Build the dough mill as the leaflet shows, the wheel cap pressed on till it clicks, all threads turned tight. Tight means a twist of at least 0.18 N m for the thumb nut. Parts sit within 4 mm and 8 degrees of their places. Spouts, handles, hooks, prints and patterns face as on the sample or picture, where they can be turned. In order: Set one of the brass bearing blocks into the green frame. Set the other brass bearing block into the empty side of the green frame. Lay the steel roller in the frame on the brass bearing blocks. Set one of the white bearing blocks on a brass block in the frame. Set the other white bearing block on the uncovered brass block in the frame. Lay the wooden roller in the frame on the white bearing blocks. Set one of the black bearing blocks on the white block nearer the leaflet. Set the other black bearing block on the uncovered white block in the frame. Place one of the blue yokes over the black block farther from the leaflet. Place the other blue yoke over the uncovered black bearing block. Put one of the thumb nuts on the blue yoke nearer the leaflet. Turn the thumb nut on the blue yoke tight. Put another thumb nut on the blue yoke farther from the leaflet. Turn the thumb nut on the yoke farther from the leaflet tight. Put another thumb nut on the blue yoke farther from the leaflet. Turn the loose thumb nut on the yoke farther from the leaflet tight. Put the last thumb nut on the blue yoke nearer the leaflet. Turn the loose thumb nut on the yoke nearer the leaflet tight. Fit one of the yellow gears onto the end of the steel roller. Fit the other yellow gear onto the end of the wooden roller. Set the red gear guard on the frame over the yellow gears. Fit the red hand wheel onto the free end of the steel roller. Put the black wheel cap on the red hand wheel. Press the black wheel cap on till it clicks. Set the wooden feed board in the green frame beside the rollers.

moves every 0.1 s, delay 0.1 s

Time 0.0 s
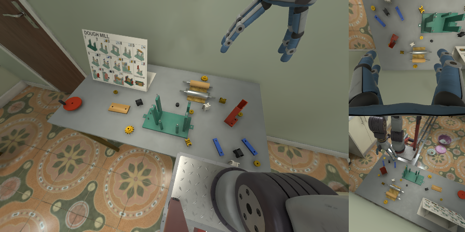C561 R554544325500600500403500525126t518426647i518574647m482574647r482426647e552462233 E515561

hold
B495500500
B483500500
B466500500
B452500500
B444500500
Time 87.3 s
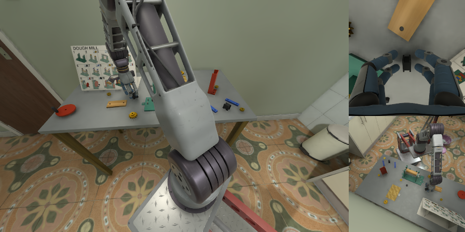C547 R434609401500600500433501574035t518474646i518526647m482526647r482474647e478494337 E449547

R500500500
hold
Rm500491500r500509500
Rm500491501r500509501
Rm500490501r500509501
Rm500489500r500511500
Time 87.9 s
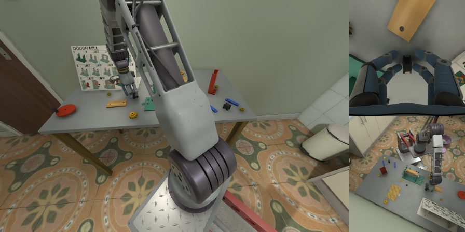C547 R434610400500600500433501574035t518474646i518526647m482519648r482481647e477494337 E449547

Rm500488498r500512499
Rm500487497r500513498
Rm500486496r500514496
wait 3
R500493500500499501500
R500482500500497501500
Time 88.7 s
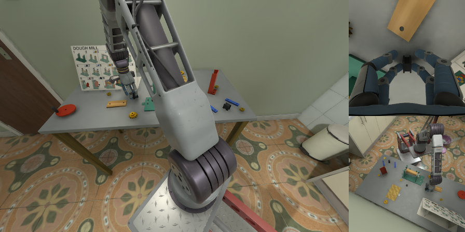C547 R434610400500600500433501574035t518474646i518526647m482516649r482484649e477494337 E449547

R504466498500492500500
R509454497500487500500
R513447495500483500500
R516447494500481500500
R518449493500479499500
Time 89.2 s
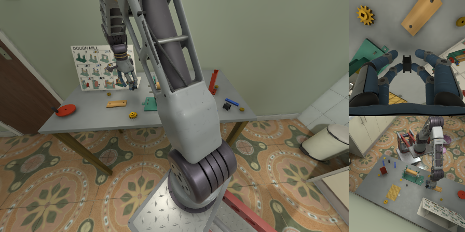C547 R438590399500600500420500560035t518474646i518526647m482516649r482484650e483486330 E449547

R521450492500478499500
R526453490500477499500
R532458488500477500500
R539467485500478500500
R544476483500479499500
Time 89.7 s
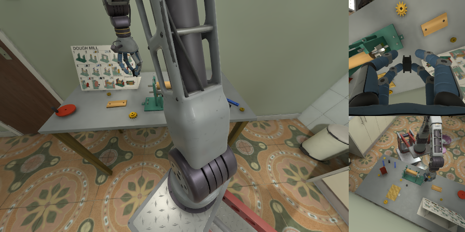C547 R451566394500600500403500524035t518474646i518526647m482516649r482484650e495477317 E449547

R548485481500481499500
R548494482499483499500
R540507485499487500500
R527518490500491499500
R514520495500495499500
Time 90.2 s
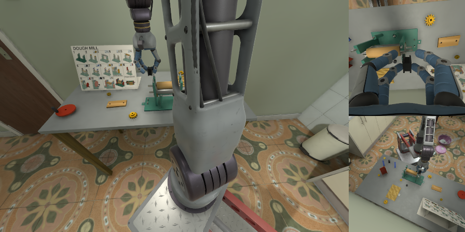C547 R473563385499600500400499495035t518474646i518526647m482516649r482484650e507470304 E449547

R505515498
hold
hold
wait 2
R500501500
hold
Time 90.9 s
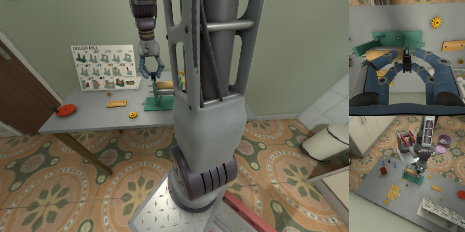C547 R475568384500600500400500492035t518474646i518526647m482516649r482484650e507470304 E449547

hold
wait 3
R500501500
R500502500
R500504500
R500504500
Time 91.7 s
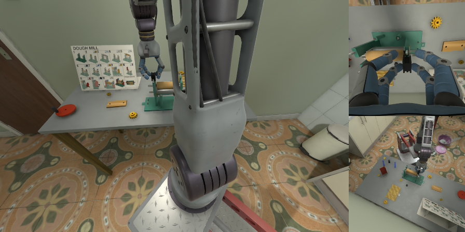C547 R475569384501600500400501492035t518474646i518526647m482516649r482484650e507470304 E449547

R500504500
R500504500
hold
hold
hold
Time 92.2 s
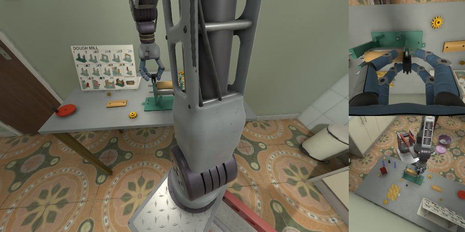C547 R475571384501600500400501492035t518474646i518526647m482516649r482484650e507470305 E449547

R500504500
R500507500
R500510500
R500510500
R500510500
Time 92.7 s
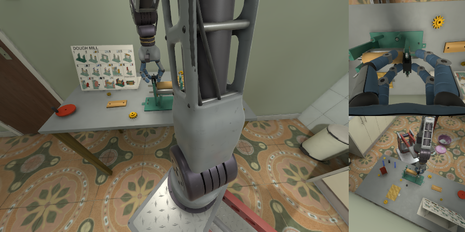C547 R475574384501600500400501492035t518474646i518526647m482516649r482484650e507470305 E449547

R500509500
R500507500
R500505500
hold
hold
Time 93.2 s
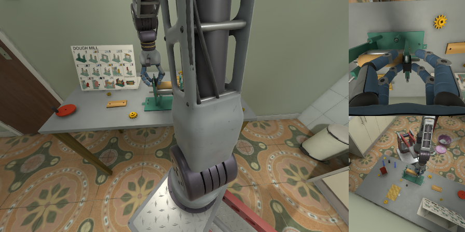C547 R475578384501600500400501492035t518474646i518526647m482516649r482484650e506471307 E449547

hold
Rm500512500r500488500
Rm500510499r500490499
Rm500510499r500490499
Rm500507499r500493499
Rm500502499r500498499
Rm500500499r500500499
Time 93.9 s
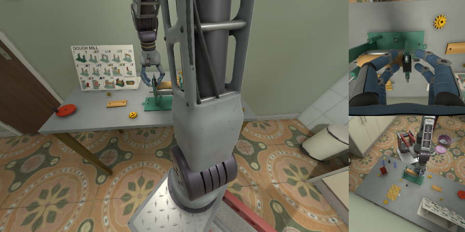C547 R475578384501600500400501492035t518474646i518526647m482527648r482473648e506471307 E449547

hold
Rm500499499r500501499
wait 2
R500487500500502500500
R502473500500506500500
R513466500500515500500
R527471499500523500500
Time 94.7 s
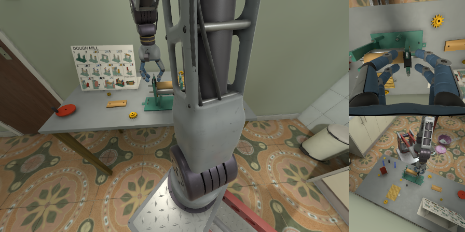C547 R476571384500600500400501498035t518474646i518526647m482526647r482474647e507470305 E449547

R543481498500529500500
R553492498500532500500
R559498498500535500500
R559500497500537500500
R559500497500539499500
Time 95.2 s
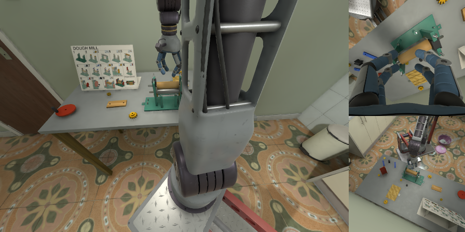C547 R500564383500600500414500550035t518474646i518526647m482526647r482474647e514468297 E449547

R559501497500540499500
R559503498500540500500
R559505498500541500500
R558509498500541499500
R557513497500541499500
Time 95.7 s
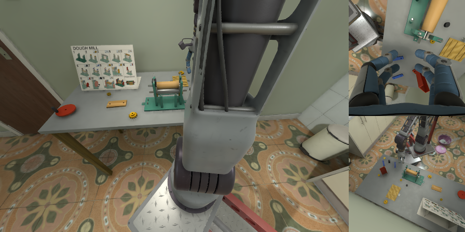C547 R530566382499600500468500595035t518474646i518526647m482526647r482474647e519468295 E449547

R556519497500541499500
R554523497500540500500
R550529498500538500500
R547534498500536499500
R543540499500534499500
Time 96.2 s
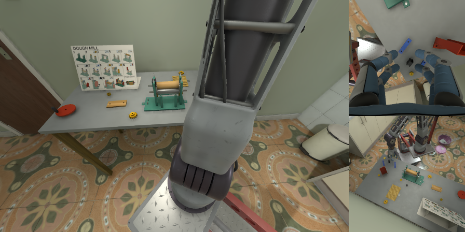C547 R557577381499600500536501593035t518474646i518526647m482526647r482474647e527470302 E449547

R540543499500532499500
R536545498500528499500
R532545498500523499500
R520538499500514500500
R509528500
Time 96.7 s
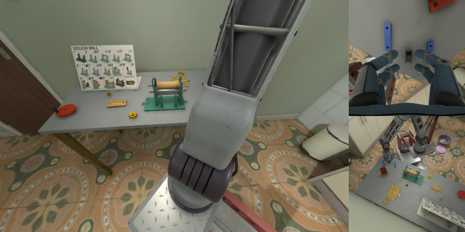C547 R576599380499600500576501565035t518474646i518526647m482526647r482474647e539476316 E449547

R501514500
hold
hold
hold
hold
R499507501500501500500
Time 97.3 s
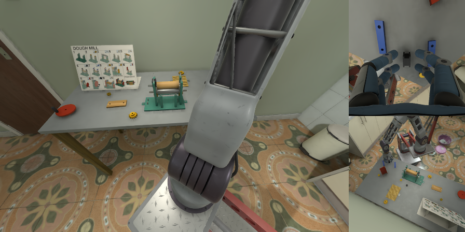C547 R577604380499600500577501563035t518474646i518526647m482526647r482474647e542478320 E449547

R499514501500502500500
R499516501500502500500
R499513500
hold
R500503500
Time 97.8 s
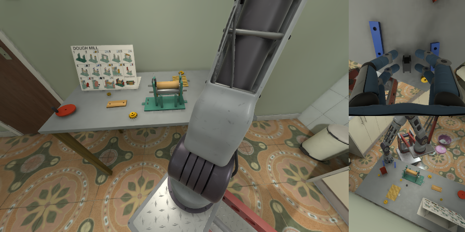C547 R576610380499600500579501562035t518474646i518526647m482526647r482474647e544480323 E449547

hold
hold
Rm500490500r500510500
Rm500491501r500509501
Rm500491501r500510501
Rm500489499r500511499
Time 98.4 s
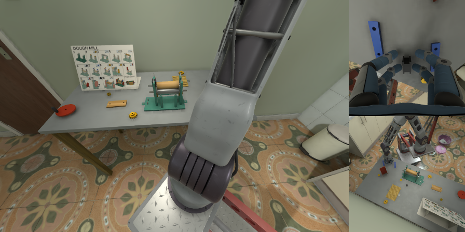C547 R576610380500600500579500562035t518474646i518526647m482519647r482482648e544480324 E449547

Rm500488498r500511498
Rm500487498r500513497
Rm500487497r500514497
Rm500487497
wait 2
R500493500m500486496
R498482500
